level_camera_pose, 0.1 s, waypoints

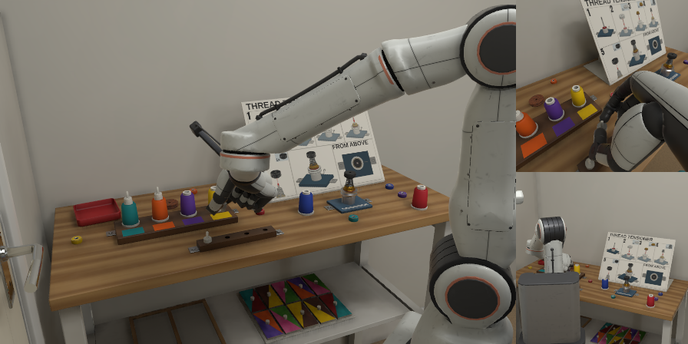R -90 429 946, -48 82 31, 55 0 84, 2, tips 25 49 154, 26 83 156, 9 62 91, -14 58 82, -31 58 74. Base. Camera 1378, -1 34 94, 100 2 0
R477607486452582531555500584002t500500500i500500500m500500500r500500500l500500500 B500500500

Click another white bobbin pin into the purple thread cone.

R469599497452582531554500584000t501508496i501492496m500501498r500502498l500500499
